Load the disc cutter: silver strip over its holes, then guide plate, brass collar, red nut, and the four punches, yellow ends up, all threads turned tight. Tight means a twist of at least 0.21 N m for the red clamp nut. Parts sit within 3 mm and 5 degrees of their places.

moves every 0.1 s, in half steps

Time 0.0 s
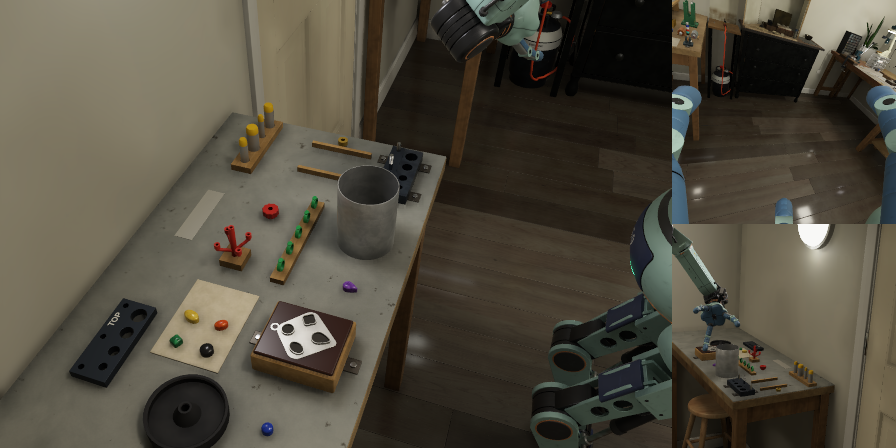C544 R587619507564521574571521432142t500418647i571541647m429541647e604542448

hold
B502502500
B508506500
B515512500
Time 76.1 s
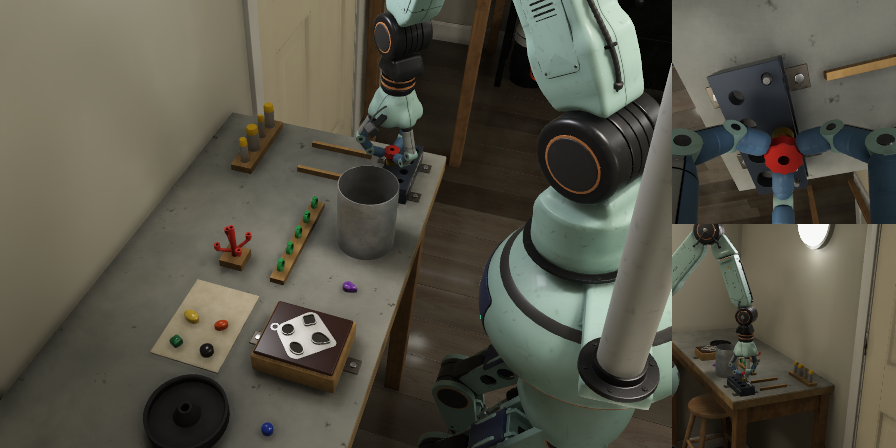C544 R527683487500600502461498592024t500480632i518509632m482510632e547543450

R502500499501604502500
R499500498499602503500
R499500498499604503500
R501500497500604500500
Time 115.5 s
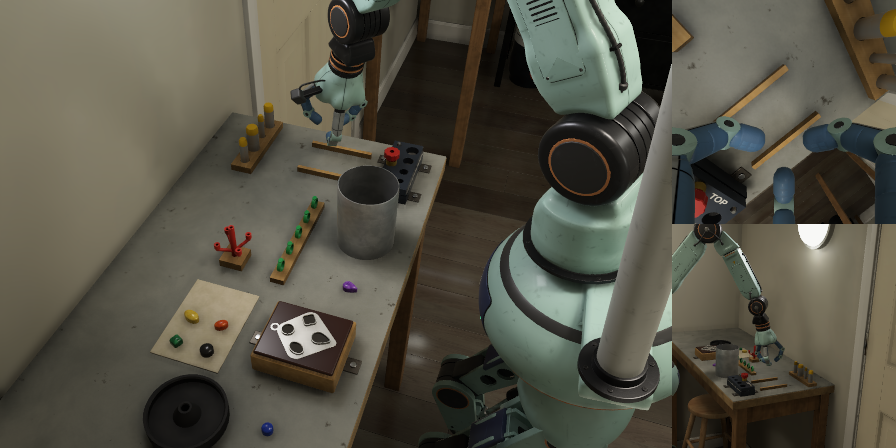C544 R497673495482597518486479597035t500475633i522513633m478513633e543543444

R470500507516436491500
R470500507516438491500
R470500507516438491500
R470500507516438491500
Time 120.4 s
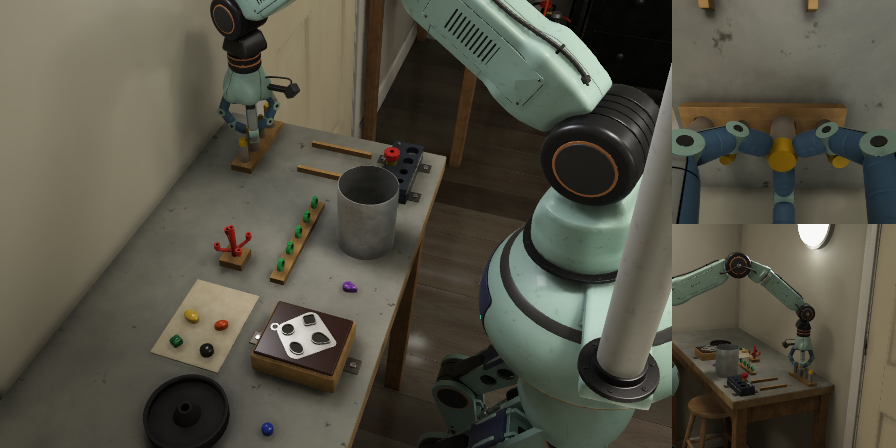C544 R460683504500600500426500433019t500482632i514508632m485509632e518575459

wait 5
R500498500
hold
hold
R500478500
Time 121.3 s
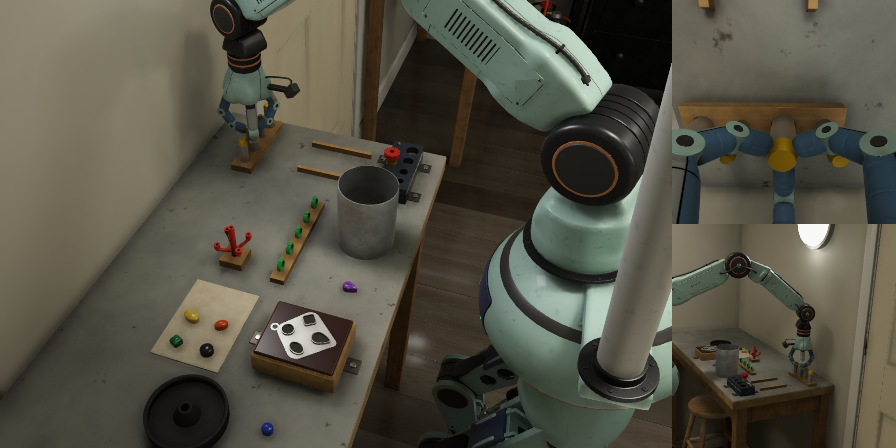C544 R460683504500600500426500433019t500482632i514508632m485509632e518575459

R504458500501502502500
R523442496507506508500
R546434493510510515500
R575442491518514524500
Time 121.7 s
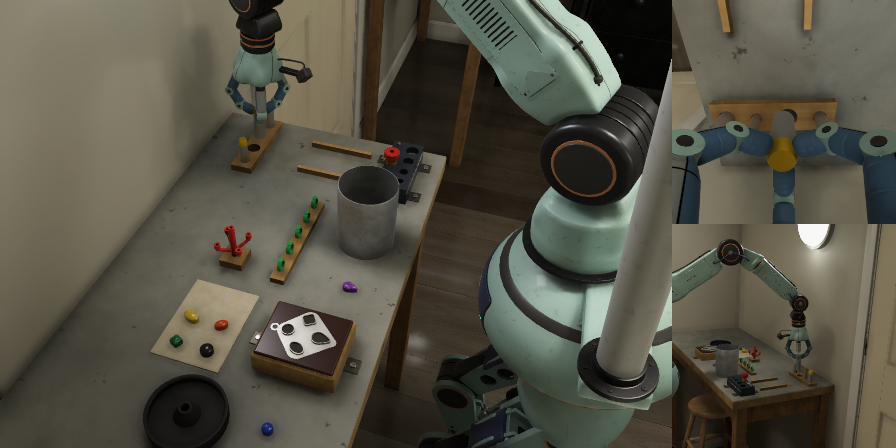C544 R467670504491599507423498437019t500482632i514508632m485509632e525562454

R598460487525516532500
R609476483522518527500
R612486484515522519500
R610494488504524507500
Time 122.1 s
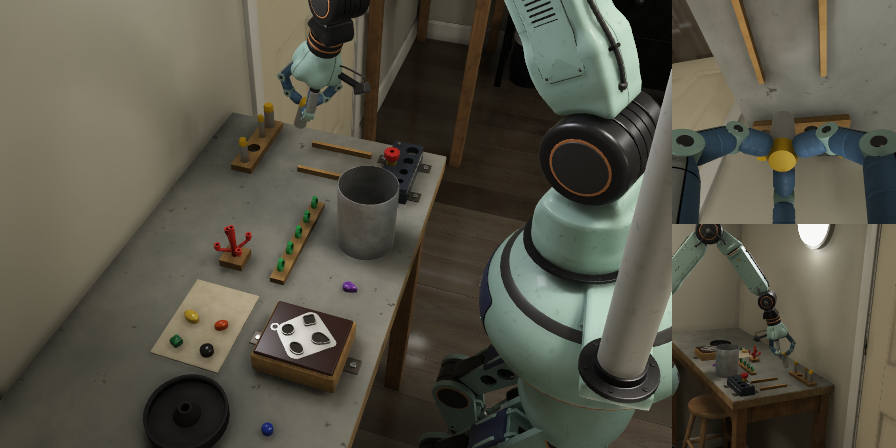C544 R490666501476594523415491448019t500482632i514508632m485508632e542543445

R610498488495524498500
R607500487489522492500
R606500489487522489500
R606500489480522484500
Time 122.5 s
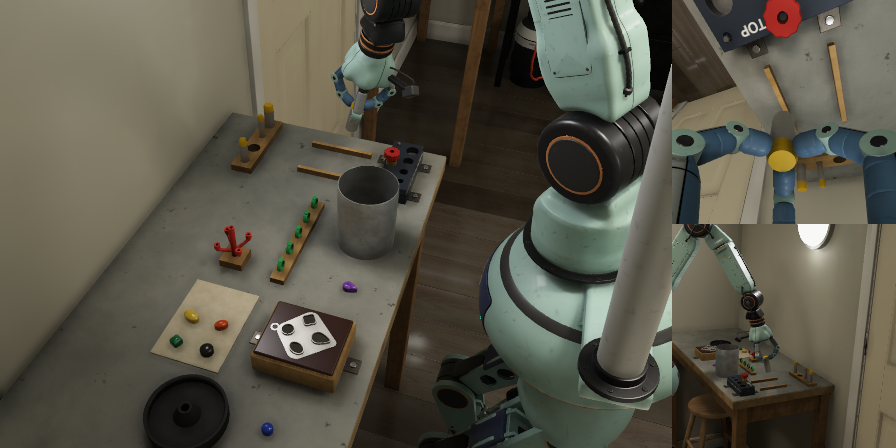C544 R513666499484597519407491464019t500482632i514508632m485508632e552537441

R604500490472522479500
R603506491472520479500t500508496i490493493m511492492
R595514491476516481500
R569526492484510488500
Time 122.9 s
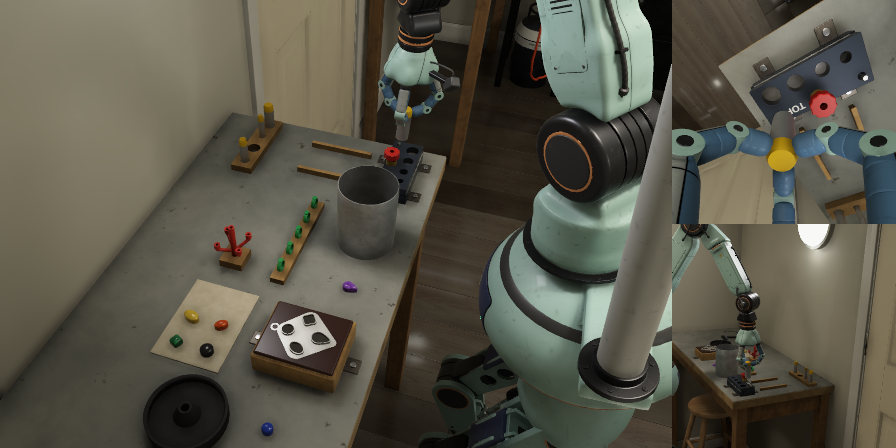C544 R535668496498600502402498478019t500481632i514508632m485508632e557537444

R539532497493506495500
R517528498
R504516500
R500508500499500498500
